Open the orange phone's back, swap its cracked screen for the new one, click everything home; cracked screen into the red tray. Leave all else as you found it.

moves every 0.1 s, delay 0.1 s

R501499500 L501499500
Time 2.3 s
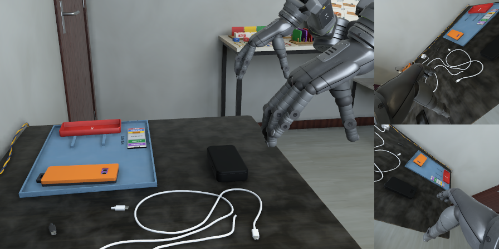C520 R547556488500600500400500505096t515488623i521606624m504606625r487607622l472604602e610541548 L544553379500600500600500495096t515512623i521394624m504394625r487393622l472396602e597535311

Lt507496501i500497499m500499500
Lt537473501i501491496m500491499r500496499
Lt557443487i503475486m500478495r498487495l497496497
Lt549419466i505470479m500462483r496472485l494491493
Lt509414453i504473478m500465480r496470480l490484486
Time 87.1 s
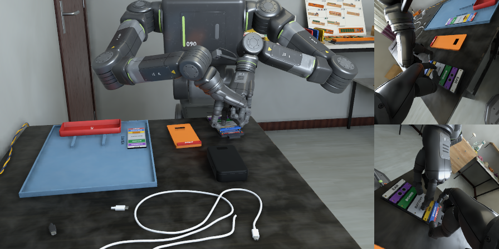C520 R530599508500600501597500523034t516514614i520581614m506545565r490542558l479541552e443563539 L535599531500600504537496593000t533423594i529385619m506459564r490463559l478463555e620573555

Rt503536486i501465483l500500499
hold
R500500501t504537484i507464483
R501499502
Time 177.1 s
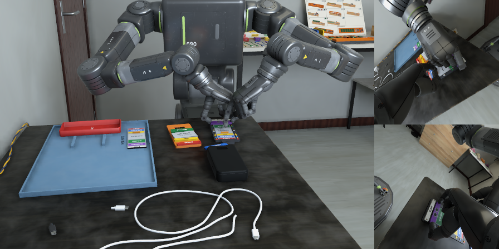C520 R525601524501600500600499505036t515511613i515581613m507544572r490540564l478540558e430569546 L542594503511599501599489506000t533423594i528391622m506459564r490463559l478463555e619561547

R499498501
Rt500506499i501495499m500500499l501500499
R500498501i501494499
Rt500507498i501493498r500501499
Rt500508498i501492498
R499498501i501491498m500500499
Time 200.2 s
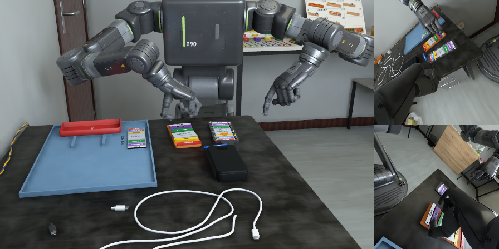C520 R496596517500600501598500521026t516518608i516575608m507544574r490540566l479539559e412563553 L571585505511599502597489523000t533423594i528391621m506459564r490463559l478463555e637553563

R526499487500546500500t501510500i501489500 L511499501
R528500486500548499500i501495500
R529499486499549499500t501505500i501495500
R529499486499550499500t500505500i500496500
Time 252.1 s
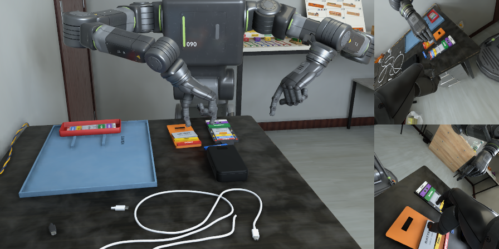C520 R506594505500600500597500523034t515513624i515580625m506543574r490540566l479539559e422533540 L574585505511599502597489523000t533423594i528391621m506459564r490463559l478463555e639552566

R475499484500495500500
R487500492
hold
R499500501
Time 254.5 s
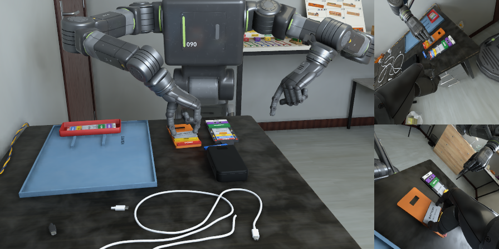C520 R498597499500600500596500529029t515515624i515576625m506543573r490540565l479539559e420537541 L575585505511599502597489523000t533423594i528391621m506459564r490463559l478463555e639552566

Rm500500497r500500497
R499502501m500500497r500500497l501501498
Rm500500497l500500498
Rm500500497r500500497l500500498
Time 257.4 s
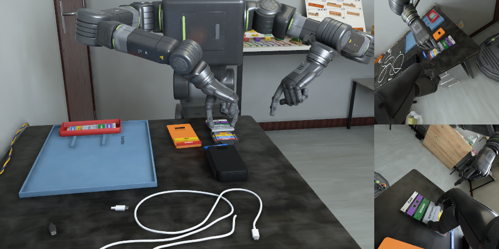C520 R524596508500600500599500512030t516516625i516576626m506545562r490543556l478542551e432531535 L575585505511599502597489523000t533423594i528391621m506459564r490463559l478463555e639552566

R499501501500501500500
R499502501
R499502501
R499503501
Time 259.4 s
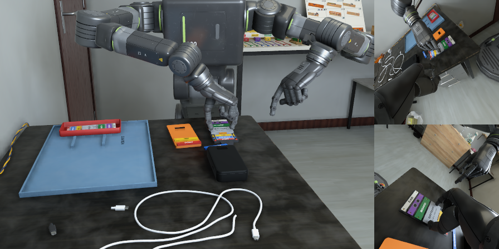C520 R524598508500600500600500510030t515516624i515577625m506543570r490542561l479540556e432532536 L574585505511599502597489523000t533423594i528391621m506459564r490463559l478463555e639552566

Ri500504500r500500502l500500502
Rt500498500i500501500r500500502
Rt500498500r500500502
Ri500499500l501500501
Rr500499501
Rr500499501
Rr500499501l500499501
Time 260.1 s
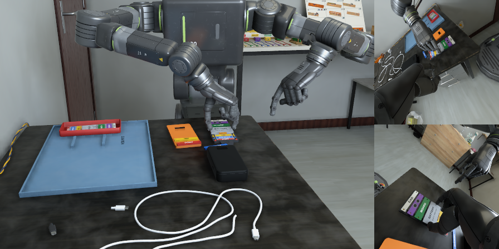C520 R524598508500600500600500510035t515512624i515580625m506544574r490541565l479540559e432532536 L575585505511599502597489523000t533423594i528391621m506459564r490463559l478463555e639552566

hold
R496495499
R491488495
R480485487500499500500t500501500
R467490479e485501506
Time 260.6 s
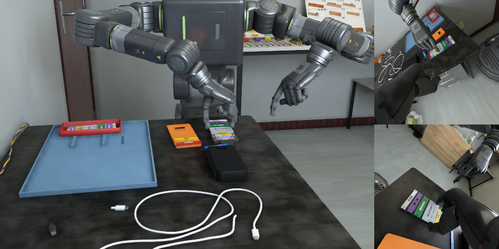C520 R522595507500600500600500510035t515512624i515580625m506544574r490540566l479539560e431532536 L575585505511599502597489523000t533423594i528391621m506459564r490463559l478463555e639552566

R457497473500498500500e484505507
R456499472e486507506
R461500475500498500500e490507505
R471500482e495505503
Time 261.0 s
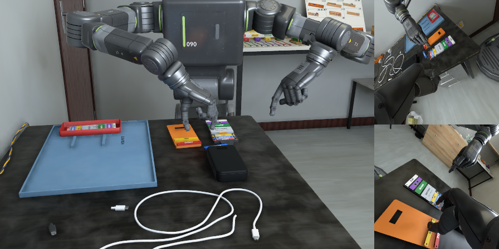C520 R506594496500600500599500512034t515513624i515580625m506544574r490540566l479539560e425533538 L574585505511599502597489523000t533423594i528391621m506459564r490463559l478463555e639552566

R482500489e498503501
hold
hold
hold
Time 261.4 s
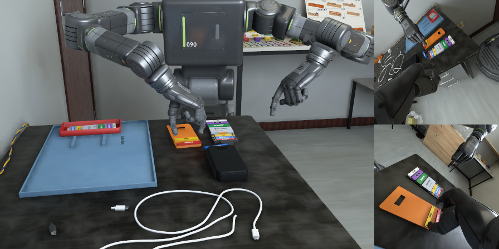C520 R500594491500600500599500513034t515513624i515580625m506544574r490540566l479539560e423534539 L575586505511599502597489523000t533423594i528391621m506459564r490463559l478463555e639552566

hold
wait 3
R497505501
R495510502500499499500
R496511502
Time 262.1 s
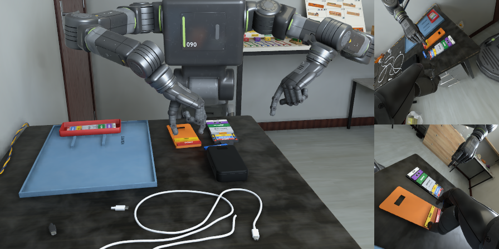C520 R500595491500600500599500513034t515513624i515580625m506544574r490540566l479539560e423534539 L575585505511599502597489523000t533423594i528391621m506459564r490463559l478463555e639552566

R498507501
hold
hold
Rt500503500i500497500
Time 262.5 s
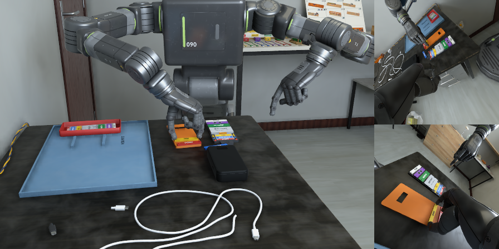C520 R499597491500600500599500514034t515513624i515580625m506544574r490540566l479539560e423537540 L574585505511599502597489523000t533423594i528391621m506459564r490463559l478463555e639552566

Rt500505500i500499500
R499502501
Ri500501500
Rt500504500
Rt500504500
hold
Rt500505500
Rt499500500
Rt500507499i500492499m500500499l500500499
Rt501514498i501485498m500500497r500500497l501500498
Rt501520497i502481497l501501497
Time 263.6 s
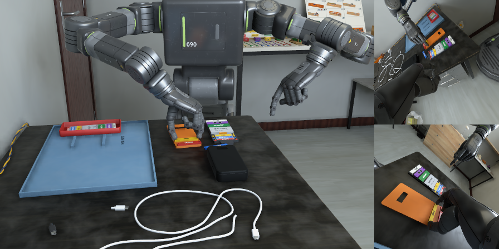C520 R499597491500600500599500514031t515515624i515580625m506544574r490540566l478539559e423537540 L574585505511599502597489523000t533423594i528391621m506459564r490463559l478463555e639553566

Rt501519497i502483497m500500497r500500497
Rm500500497r500500497l501500497
Rm500500497r500500497l500500498
Rm500500497r500500497l500500498
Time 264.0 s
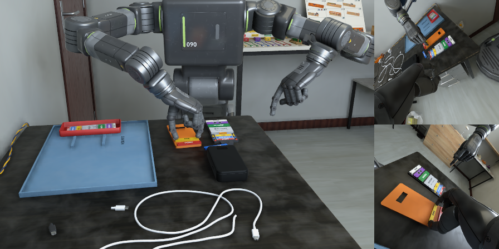C520 R499597491500600500599500514029t514517624i516577625m506544570r490540562l479539556e423537540 L575585505511599502597489523000t533423594i528391621m506459564r490463559l478463555e639552566

Rm500500497r500500497l500500498
hold
Rm500500497r500501498l500501498
hold
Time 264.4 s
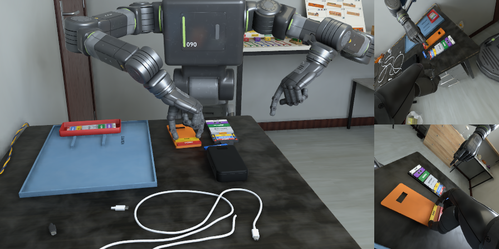C520 R499597491500600500599500514029t514517624i516577625m506544566r490540558l479539553e423537539 L575585505511599502597489523000t533423594i528391621m506459564r490463559l478463555e639552566

R499499502
R499493502m500501498r499501499l500501499
R504488503
R513485505
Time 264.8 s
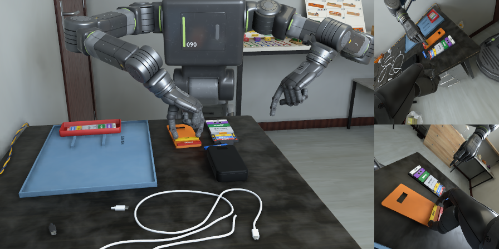C520 R499596491500600500599500514029t514517624i516577625m506544563r490541557l478541552e423536540 L574586505511599502597489523000t533423594i528391621m506459564r490463559l478463555e639553566

R526489510500501500500r500501499e512491494
R539494514e519491491
R546498517500501500500e524494490
R546500517500502500500e525496490
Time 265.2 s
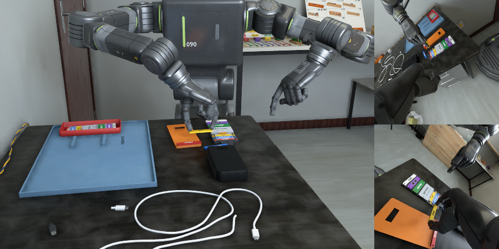C520 R511593496500600500599500513029t514517624i516577625m506545563r490542556l478541551e427533538 L575585505511599502597489523000t533423594i528391621m506459564r490463559l478463555e639552566

R538502513
R524508509
R510509505
R502506502
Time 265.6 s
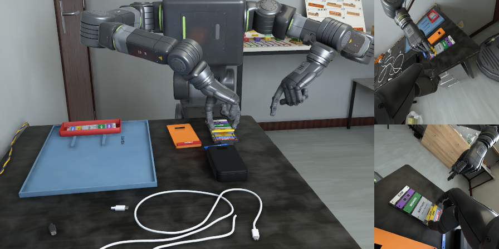C520 R524595500500600501599500511029t514517624i516577625m506545563r490542556l478541551e435532534 L575586505511599502597489523000t533423594i528391621m506459564r490463559l478463555e639552566

hold
hold
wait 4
R499499502499502500500
R499500503499503500500
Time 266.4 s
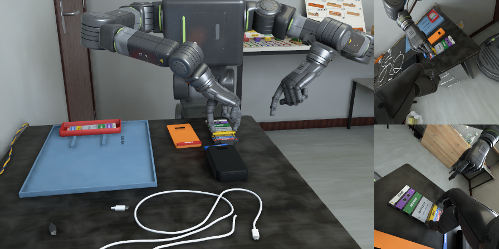C520 R525596500500600500599500511029t514517624i516577625m506545563r490542556l478541551e436533534 L574585505511599502597489523000t533423594i528391621m506459564r490463559l478463555e639552566

R499501502
R499501501500501500500
R499502501
R499502501
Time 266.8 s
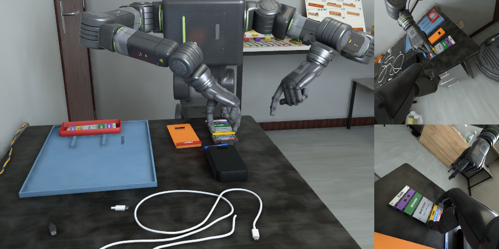C520 R525597501500600500600500509029t514517624i516577625m506545563r490542556l478541551e435533534 L575585505511599502597489523000t533423594i528391621m506459564r490463559l478463555e639552566

R498504501
R498505501
R497507501
R496508501
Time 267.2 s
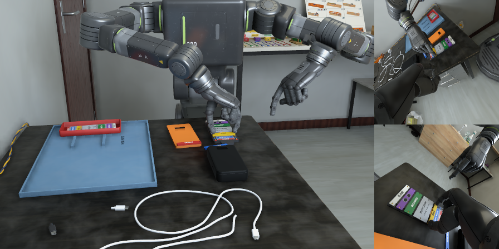C520 R525598501500600500600500508029t514517624i516577625m506545563r490542556l478541551e435534534 L575585505511599502597489523000t533423594i528391621m506459564r490463559l478463555e639552566

R496510501
R496512500
hold
hold
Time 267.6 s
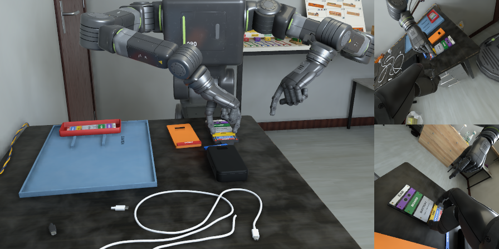C520 R525598501501600499600500508029t515518624i516578625m506545563r490542556l478541551e435534535 L575585505511599502597489523000t533423594i528391621m506459564r490463559l478463555e639552565

R497508501
R498504501
R499502502
R500501503e501497500
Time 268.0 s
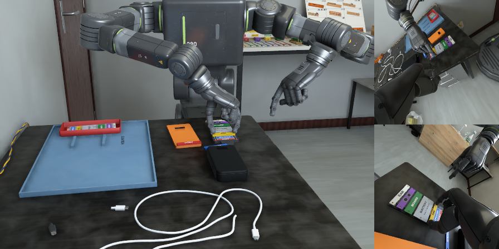C520 R525598501500600500600500508029t515518624i516578625m506545563r490542556l478541551e435534535 L575586505511599502597489523000t533423594i528391621m506459564r490463559l478463555e639553565

R499500505
R499500507
R498500508
R498500507
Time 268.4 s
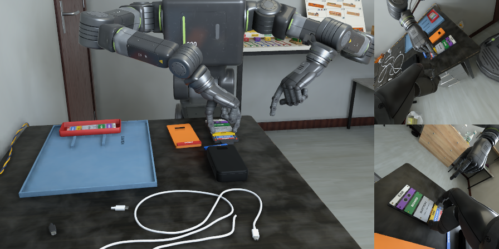C520 R525598502500600500600500508029t514518624i515578625m506545563r490542556l478541551e435533535 L574585505511599502597489523000t533423594i528391621m506459564r490463559l478463555e639552566

hold
R499499503r500501500
Rt502513498i501487498m500500503r500500502l500500501
Rt501503500i500496500m500499506r500498506l500499503
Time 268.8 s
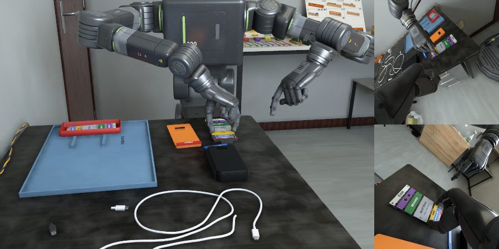C520 R524598504500600500600500508029t514518624i515578625m506545563r490543556l478541551e434533535 L575585505511599502597489523000t533423594i528391621m506459564r490463559l478463555e639552566

Rt501497500i500502500m500497509r500498505l500499505
Rt500496500m500499508r500499507l501499504
Rt500495500i499503500
Rt500495500i499503500r500499503l500500502
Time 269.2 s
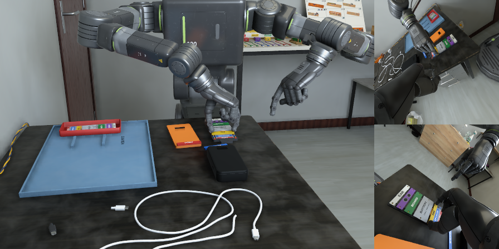C520 R524597504500600500600500508031t515515624i515579625m506543573r490540564l478540556e434532535 L575585505511599502597489523000t533423594i528391621m506459564r490463559l478463555e639552566

Rr500500502l500500502
Rt500499500m500500501r500500501
Rt500501500i500499500
Rl500500501
hold
Rt500501500
Rl501499501
R499495499500499500500
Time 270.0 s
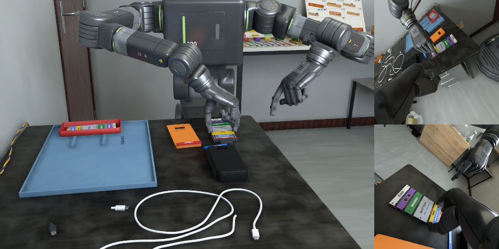C520 R524598504500600500600500508034t515513624i515580625m506543574r490540566l478540559e434533535 L575585505511599502597489523000t533423594i528391621m506459564r490463559l478463555e639552566

R497488494500498500500
R494486483500495500500
R490491470500491500500
R487497462500489500500e524511493
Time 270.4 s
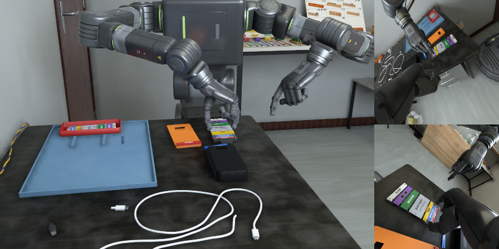C520 R523594499500600500599500513034t515513624i515580625m506543574r490540566l479539560e435532535 L574585505511599502597489523000t533423594i528391621m506459564r490463559l478463555e639552566

R486499460500488500500e530510493
R489501467499490500500e530508494
R493505479500493500500e525508497
R496505490
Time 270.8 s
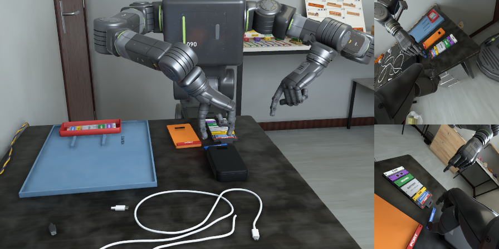C520 R519594484500600500596500528034t515513624i515580625m506543574r490540566l479539560e445537532 L575586505511599502597489523000t533423594i528391621m506459564r490463559l478463555e639552566

R497503497
R498500500499500500500
hold
hold
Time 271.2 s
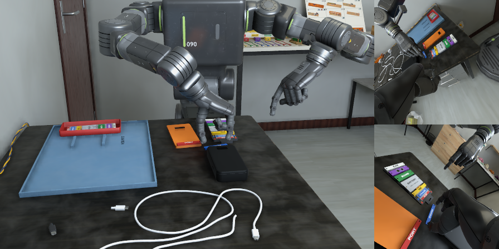C520 R518596482500600500596500529034t515513624i515580625m506543574r490540566l479539560e449538532 L574585505511599502597489523000t533423594i528391621m506459564r490463559l478463555e639552566

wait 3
R500505501
R501509501500499500500
R501511502
R500507501
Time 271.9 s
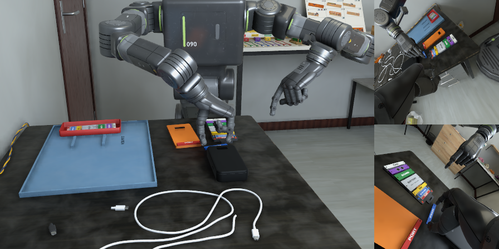C520 R518598482500600500595500530034t515513624i515580625m506543574r490540566l479539560e449539532 L574585505511599502597489523000t533423594i528391621m506459564r490463559l478463555e639552566

R499503501
hold
R499502501
Rt500503500i500497500
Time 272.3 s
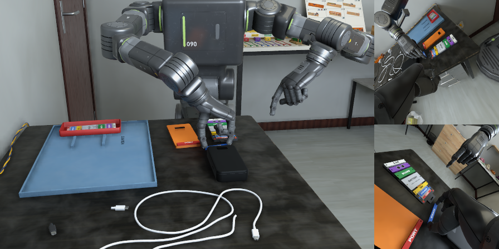C520 R519599482500600500595500530034t515513624i515580625m506543574r490540566l479539560e450540532 L574585505511599502597489523000t533423594i528391621m506459564r490463559l478463555e639552566

Rt500505500i500495500
Ri501500500
hold
Ri500501500
Rt500504500
Rt500503500i500497500
Rt500510499i501489499m500500498r500500498l500500498
Rt501517498i502483498m500500497r500500497
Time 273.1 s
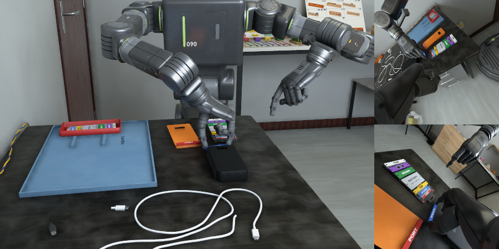C520 R518599482500600500595500530031t515515624i515579625m506543574r490540566l479539560e450540532 L574585505511599502597489523000t533423594i528391621m506459564r490463559l478463555e639552566

Rt501520497i502482497m500500497r500500497l501500497
Rm500500497r500500497
Rm500500497r500500497l501501497
Rm500500497r500500497
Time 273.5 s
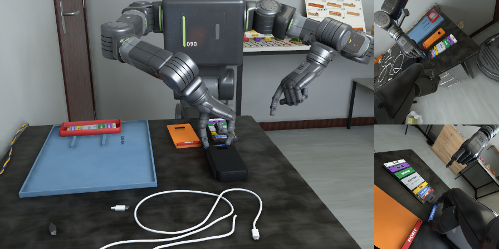C520 R519599482500600500595500530028t515517624i515577625m506543570r490540562l479539556e450540532 L575585505511599502597489523000t533423594i528391621m506459564r490463559l478463555e639552566

Rm500500497r500500497l500500498
Rm500500497r500500497l500500498
hold
Rm500500497r500501498l500501498
hold
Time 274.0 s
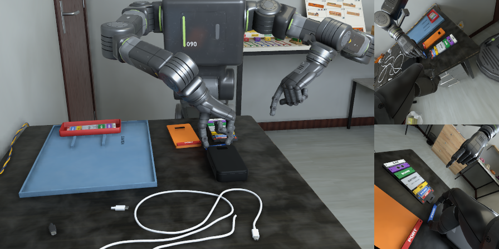C520 R519599482500600500595500530028t515517625i515577625m506543566r490540559l479540553e450540532 L575585505511599502597489523000t533423594i528391621m506459564r490463559l478463555e639552566

R498498502
R498491502m500501499r499501499l500501499
R501484505500502500500
R505480513500504500500
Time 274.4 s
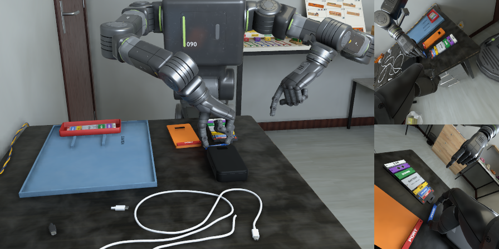C520 R518598482500600500595500530028t515517625i515577625m507544564r490541557l479541552e449540532 L575586505511599502597489523000t533423594i528391621m506459564r490463559l478463555e639552566

R509484526500508500500m500501499r500502499e476486504
R513492539500512500500e470484506
R514501541500513499500e474488506
R511508531500510499500
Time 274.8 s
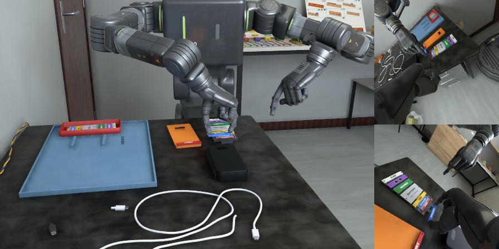C520 R522593491499600500598501520029t515517625i515577625m506545563r490543556l478542551e441534533 L575585505511599502597489523000t533423594i528391621m506459564r490463559l478463555e639552566

R506509516
R502506506
hold
hold
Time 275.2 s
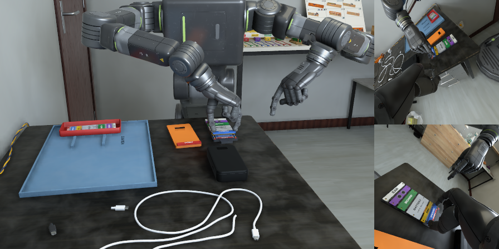C520 R525596499500600500599500511029t515517625i515577625m506545563r490543556l478542551e437533534 L575585505511599502597489523000t533423594i528391621m506459564r490463559l478463555e639552566

hold
hold
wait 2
R499500500
R498500499501501500500
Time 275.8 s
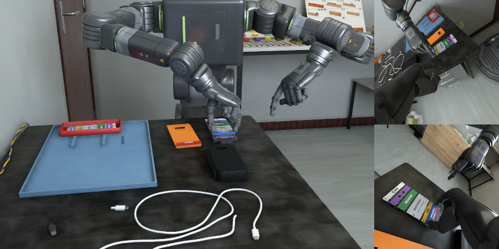C520 R525596499500600500599500512029t515517625i515577625m506545563r490543556l478542551e437533534 L574585505511599502597489523000t533423594i528391621m506459564r490463559l478463555e639552566

R498501500
R499501501500500500500
R499502501
R499502501
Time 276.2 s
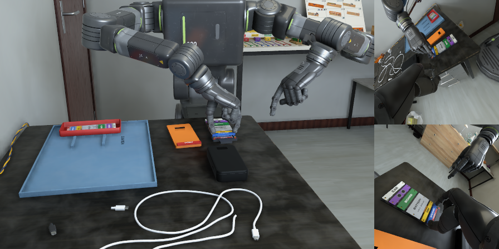C520 R525597499500600500599500511029t515517625i515577625m506545563r490543556l478542551e437534534 L575585505511599502597489523000t533423594i528391621m506459564r490463559l478463555e639552566

R499504501
R498505501
R497507501
R496509501
